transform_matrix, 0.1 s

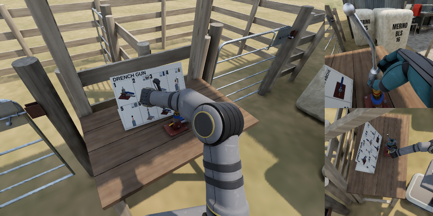R 599 -17 204, 68 -22 -70, -32 -95 -1, 23, tips 13 21 104, 17 55 105, 3 57 105. Base. Camera 23 147 710, 72 -11 -68, -15 -99 0
matrix: 0.663 -0.317 0.678 0.599 -0.226 -0.948 -0.222 -0.017 0.714 -0.006 -0.700 0.204; gripper: 0.023; thumb: 0.013 0.021 0.104; index: 0.017 0.055 0.105; middle: 0.003 0.057 0.105
base: 0.000 0.000 0.000

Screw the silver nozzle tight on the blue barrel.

matrix: 0.597 -0.537 0.596 0.595 -0.375 -0.843 -0.385 -0.015 0.709 0.006 -0.705 0.203; gripper: 0.008; thumb: 0.016 0.038 0.099; index: 0.017 0.046 0.103; middle: 0.003 0.051 0.103
base: 0.000 0.000 0.001
